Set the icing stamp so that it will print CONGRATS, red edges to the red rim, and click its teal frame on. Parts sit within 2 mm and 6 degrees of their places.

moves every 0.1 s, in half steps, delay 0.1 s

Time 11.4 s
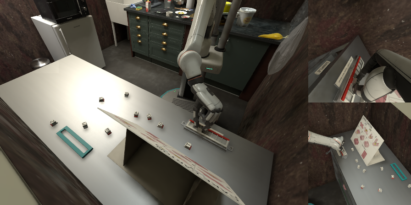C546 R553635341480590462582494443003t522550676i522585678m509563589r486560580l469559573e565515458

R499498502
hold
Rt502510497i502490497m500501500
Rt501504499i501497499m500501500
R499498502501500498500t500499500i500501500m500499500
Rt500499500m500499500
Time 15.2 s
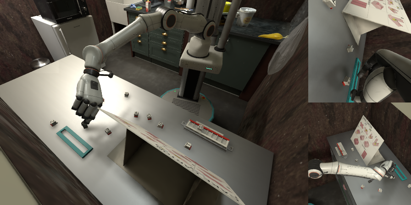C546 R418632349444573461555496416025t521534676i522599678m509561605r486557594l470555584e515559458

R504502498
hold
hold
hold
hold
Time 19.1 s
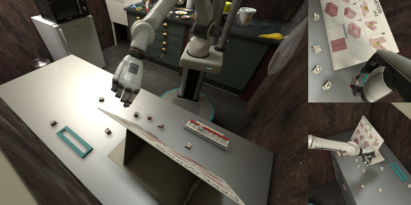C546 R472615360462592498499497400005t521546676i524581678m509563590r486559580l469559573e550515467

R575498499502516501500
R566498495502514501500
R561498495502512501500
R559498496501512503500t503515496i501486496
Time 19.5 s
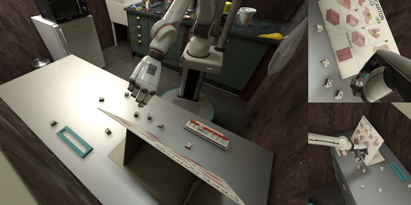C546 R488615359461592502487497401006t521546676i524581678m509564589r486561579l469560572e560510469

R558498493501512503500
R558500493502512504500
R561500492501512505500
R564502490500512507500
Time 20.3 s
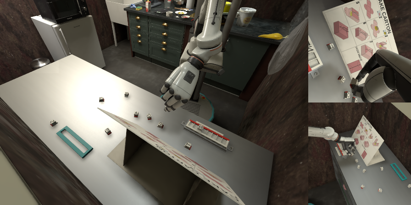C546 R519616354454588514466497406006t522546676i523582679m509564589r486561579l469560572e574508467

R614520466508524521500
R599524466512524523500
R575528475513522522500
R549530485512518519500
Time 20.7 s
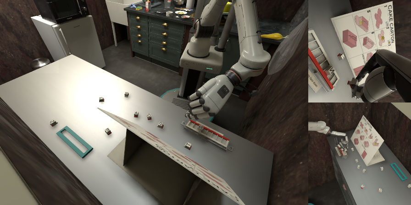C546 R541620347444578529450496414006t522546676i523582679m509564589r486561579l469560572e585517452

R522528495507510511500
R504526500505504503500
R498518503
R498514503
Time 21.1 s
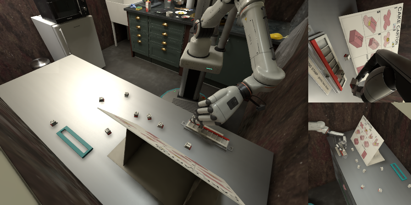C546 R546626346441572537444496417006t522546676i523582679m509564589r486561579l469560572e590526442

R499508502
hold
R499500502
hold
R498498503
hold
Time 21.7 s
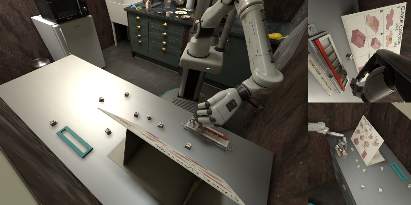C546 R546628346441572537444497417006t522546676i523582679m509564589r486561579l469560572e590528441

hold
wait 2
R495498504
hold
hold
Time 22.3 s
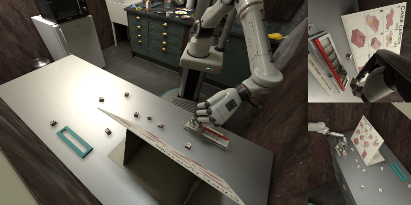C546 R545628346441572537444497417006t522546676i523582679m509564589r486561579l469560572e590527441

hold
R498506503498498499500
R496514502497496501500
R495518504t501515496i503485495
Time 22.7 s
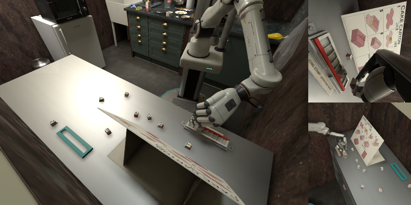C546 R545628346441572536445496417006t522546676i523582679m509564589r486561579l469560572e590527441

R498520503500498500500
R499516502
R499514502
R501512503
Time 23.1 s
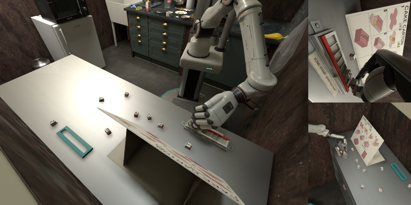C546 R545632346440572535446496416006t522546676i523582679m509564589r486561579l469560572e590528440

R500510504
R498508503
R499506502
hold
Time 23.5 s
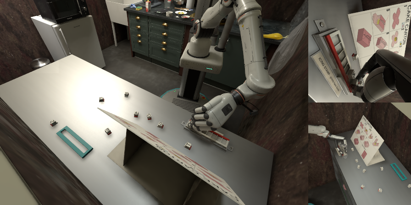C546 R545635346440572535446496416006t522546676i524582679m509564589r486561579l469560572e590529439

hold
R498500503498500499500t502511497i501488496
R498500503499500497500t500504499i500496499
R498500503499500497500t500499500i500501500
hold
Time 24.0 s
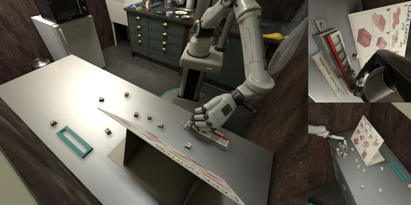C546 R545635346441573535446496416006t521546676i523582679m509564589r486561579l469560572e590529439

R498498503t500498500i500502500
R499494502t500498500i500502500
R499486502t500494500i499507500m500499502r500499502l500499502
R498476503t501490500i499513499m500501505
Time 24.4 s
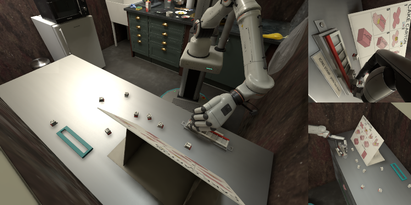C546 R545635346441573534446496416010t520543676i523584679m509564589r486561579l469560572e590529439

R492456505497508498500t501490500i499513499m500500507r500497509l501497507
R478442505494516494500t501495500m500496508r500498506l502496507
R442438514491530488500t500499500i499503500m499498509l501498507
R406448525488542486500t500501500m499499507r500498505l501499505
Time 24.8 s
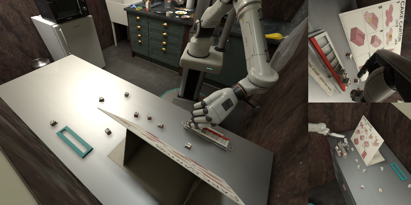C546 R543627347444575536441495419026t521533676i522598678m510563597r486558587l469556578e589526442

R385464529485546486500m499502505l500501504
R383478532484544488500m500500503r500499504l501500503
R381488536483544490500m500500502r500500502
R382492537482542491500r500501502
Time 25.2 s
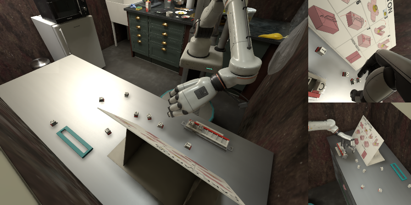C546 R522620353466584542418495443025t521534676i522599678m509562604r486556591l470556584e578525443

R385500536483542494500
R385508536481542496500
R388520535480542498500
R395528535479542499500
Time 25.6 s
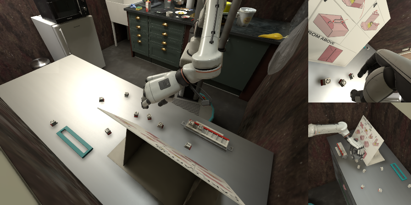C546 R497620360485591538404495474025t521534676i521599678m509561605r486557593l470555585e565529442

R418540528483536501500
R447544519487528502500
R475536511492518502500
R492522505496510502500
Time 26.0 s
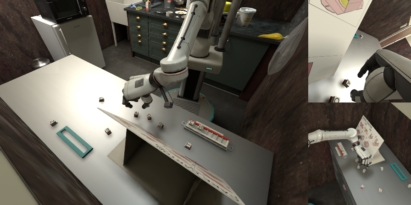C546 R479629365496596528400495502025t521534676i521599678m509561605r486557593l470555585e555535440

R501510503
R502504501499500502500
hold
hold
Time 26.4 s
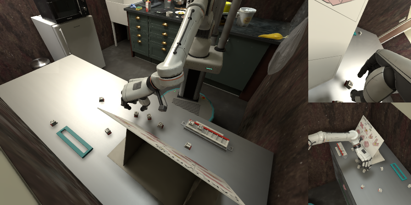C546 R478632365497596526400495507025t521534676i521599678m509561605r486557593l470555585e554537439

hold
hold
hold
R502498501
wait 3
R501512503t500504500i500495500
R498526503499500497500
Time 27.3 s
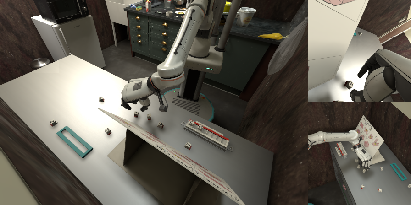C546 R478632365496596526400494507025t521534676i521599678m509561605r486557593l470555585e554537439

R498534503t500504500i500495500
R498528503t500504500i500495500
R501518503i500495500
R499510502t500503500i500494500
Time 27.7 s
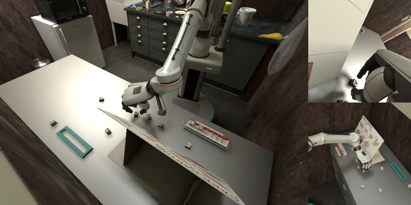C546 R478639365498596526400496507018t522539676i522594678m509561605r486557593l470555585e553539438

Rt500503500i500494500
Rt499504500i500494500
Ri500494500
Rt500504500i501494500
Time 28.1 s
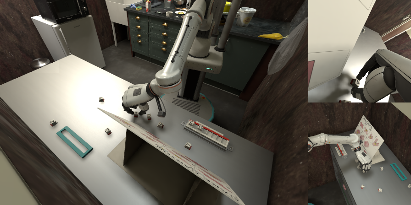C546 R478640365498596526400496507010t522543676i522587679m509561605r486557593l470555585e553540438

Rt500504500i501494500
Rt501500500i500498499
R501496503t501505499i501493498m500500499r500500499l500500499
R501488503t501511497i502488496m500500496r500500496l500500496
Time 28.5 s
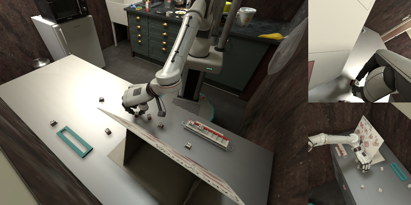C546 R478640365497596526400496507006t521545677i523582679m509561605r486557593l470555585e553540438

R502476501500498500500t501516495i502485495m500500495l501500496
R504456500497490501500m500500495r500500496l501501496
R513440498496478500500t501516496i502485495m500500495r500500496l501501496
R530432492494460499500t502516496m500500496r500500496
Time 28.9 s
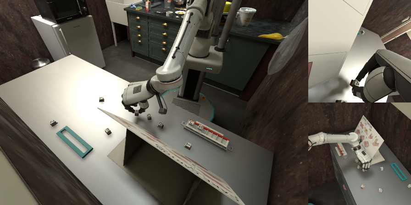C546 R478635365496597525400495504004t521546676i523581678m509562600r486557589l470556580e554536440

R550436486492446498500m500500496r500501496l500501497
R562448481490442497500m500500496r499501496l500501497
R569458478491442495500
R574468477494442494500m500500496r499501497l500501497
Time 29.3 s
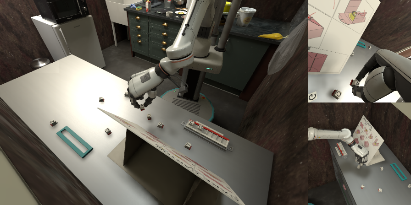C546 R488622362490598518405496468004t521546676i523581678m509562595r486557584l470557576e561520453

R578474475494440494500
R582480472495440492500m500501496r500502498l500501498
R584484473497442493500
R578488475498444496500
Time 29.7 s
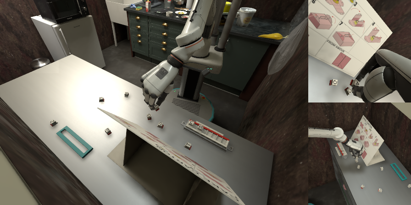C546 R504617355487599509429497430004t521546676i523581678m509563591r486558581l469559573e567511463

R575492475499446495500m500501499r499502499
R570494477499452495500
R564496478498454496500
R562496479498456496500
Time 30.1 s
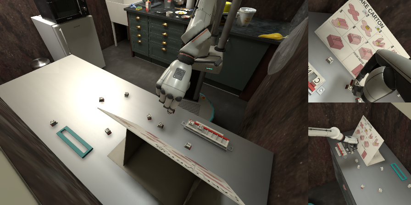C546 R521615349486599504462498408005t521546676i523581678m509564589r485560580l469559573e570509467

R562498479499456497500
R562500479499456497500
R563502480498456499500
R564502478498454499500
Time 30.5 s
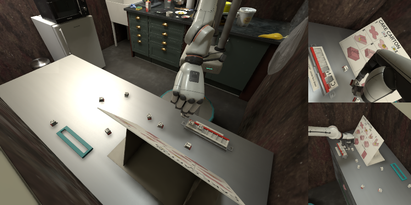C546 R534615344485599499495498400005t521546676i523581678m509564589r485561580l469559573e570509467

R567504477498452499500
R573506476497446501500
R575510475497442501500
R573514476496440502500
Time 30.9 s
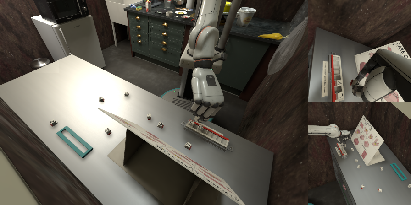C546 R549616339484598492532497405005t521546676i523581678m509564589r485561580l469559573e571511463

R566518479495442501500
R554520484493446500500
R539522489493452500500
R525522494494464499500
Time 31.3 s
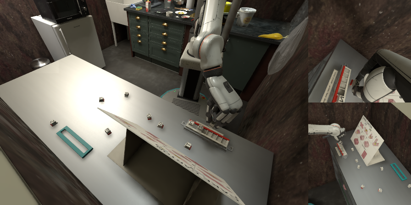C546 R563619334485597482568497427005t521546676i523581678m509564589r485561580l469559573e570515456

R513522498497474498500
R503522502
R499520502499496497500
R499516502
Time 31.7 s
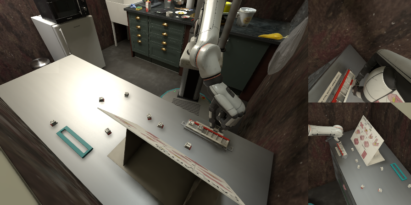C546 R567624332489597477582495442005t521546676i523581678m509564589r485561580l469559573e568519452

R499510502
R501504503
R501502503
hold
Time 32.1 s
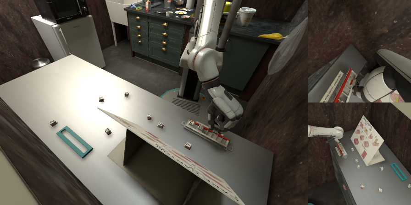C546 R567627332490597476582494443005t521546676i523581678m509564589r485561580l469559573e568520450

hold
hold
R498498503
R499500502
R501506498
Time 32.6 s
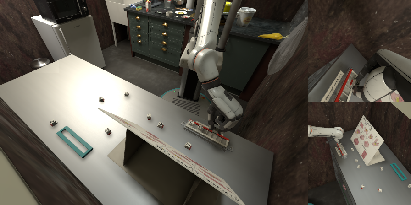C546 R567627332490597476582494443005t521546676i523581678m509564589r485561580l469559573e568520450

R505512496497502501500
R504516498
R502518501
R499516502
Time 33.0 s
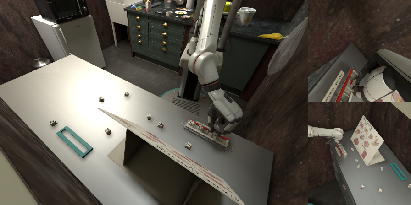C546 R567630331489596476581494442005t521546676i523581678m509564589r485561580l469559573e568521449

R501514503
R499510502
R499510502
R499508502
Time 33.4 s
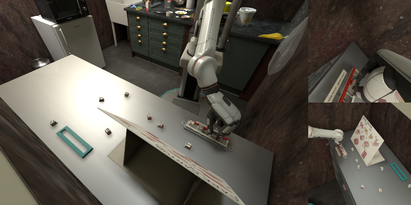C546 R567634331489596476581494442005t521546676i523581678m509564589r485561580l469559573e568522448

R500506504
hold
hold
R499498502
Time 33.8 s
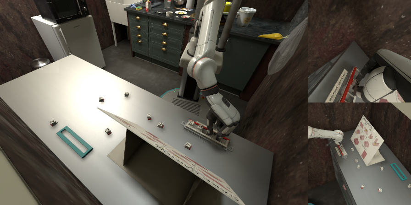C546 R567635331489596475581494442005t521546676i523581678m509564589r485561580l469559573e568523448

hold
hold
hold
hold
R498498503
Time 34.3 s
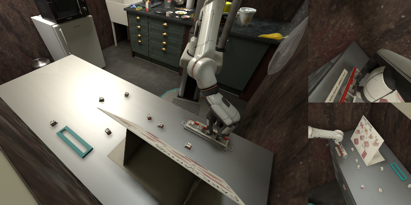C546 R567635331490596476581494442005t521546676i523581678m509564589r485561580l469559573e568523448

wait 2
Rt502515496i502486495r500501499
Rt501507498i501493498
R499498502501500498500t500499500i500501500r500499500
Rr500499500
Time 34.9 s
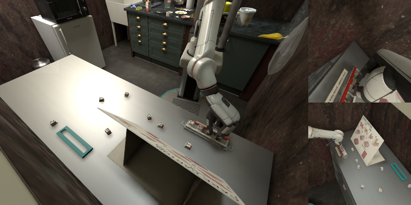C546 R567635331490596476581494442006t521546676i522581679m509564589r486561580l469559573e567523448

R499496502t500498500i500501500
Rt500498500i500502500
R499494502t500497500i499503500
R499486502t500492500i498512499m500501504r500499502l500499502
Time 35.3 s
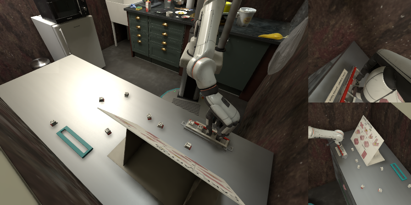C546 R567635331490597476581494442010t521543677i523584679m509564589r486560580l469559573e567523447

R498474503t501488500i499515499m500498509r500498509l501497507
R490456508500506500500t500492500m500495509r500499507l501498505
R475444518501514498500t500498500m500498509r500499504l501499503
R445446537501524498500i500501500m499502505r500500503l501498504
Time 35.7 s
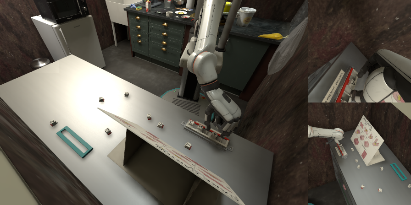C546 R566628332490597476579494439026t521533677i522598678m509561598r486558587l469556578e568521450

R417460557503528499500m499502505r500501504
R404470566503528499500r500501504l501499504
R402480567503528499500r500500503
R400486570503528499500m500499502l500501502
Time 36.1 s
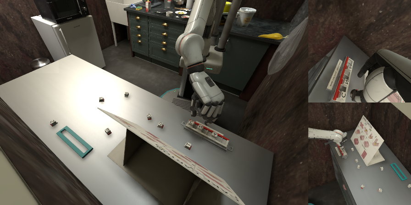C546 R548620344486597480565493424026t521534677i522599678m508562604r486559591l470554583e566513462

R398490569503526499500r500499502
R398492569503524499500m500500501
R401496569503524499500r500499501
R400498570503524499500
